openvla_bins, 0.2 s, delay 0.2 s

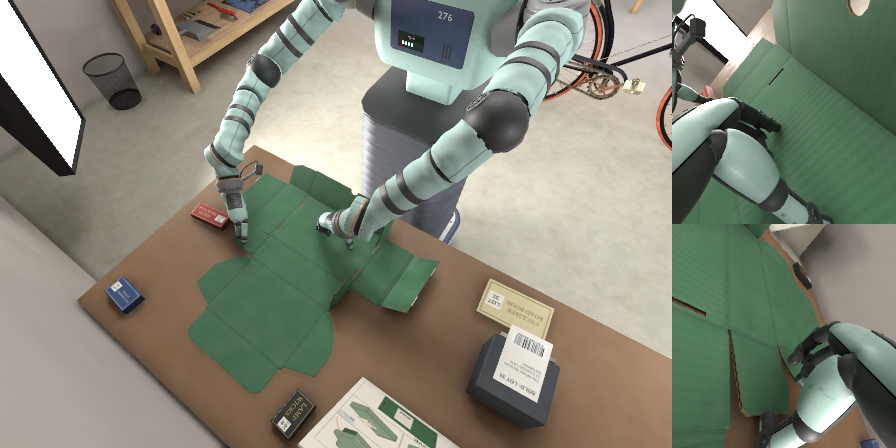R -234 26 893, -4 73 68, 28 66 -69, 34, tips 10 7 92, 13 70 92, 5 37 62. L -8 32 886, 5 55 83, 80 48 -36, 64, tips 13 13 102, 13 -89 104, 5 -37 62. Base. Camera 761, -5 -56 -83

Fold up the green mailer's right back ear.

135 125 114 128 128 128 93 129 129 127 128 128 128 128 128 128 128 128 128 128 128 128 155 128 128 128 128 128 128 128 128 128 128 128 128
